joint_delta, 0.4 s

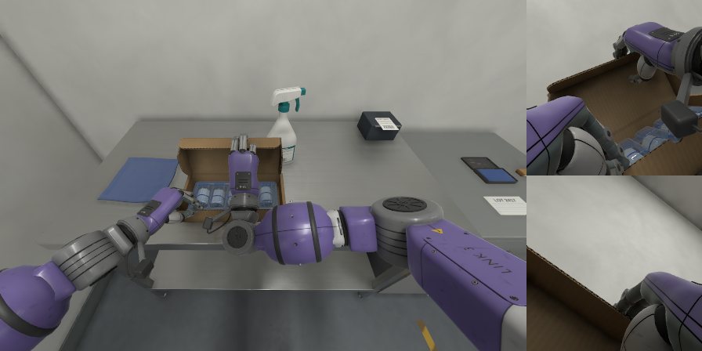R joints 84 13 -102 94 -57 -95 104, 565 55 171, 97 -1 -24, 24 0 97, 34, tips 15 26 124, 23 75 125, 6 75 126, -10 40 69. L joints 14 58 -17 128 10 -22 51, 451 175 71, 43 -36 -83, -82 22 -52, 0, tips 16 -48 122, 24 -51 126, 8 -50 126, -10 -42 59. Torso joints 418. Base. Head 0 47. Camera 169 0 498, 68 0 -73, 0 -100 0

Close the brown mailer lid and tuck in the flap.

R521529555617606512404480t500500500i498479496m499481495r500500498 L503498495496500498498500t502485493i496514494m496513493r500500500 B500500500
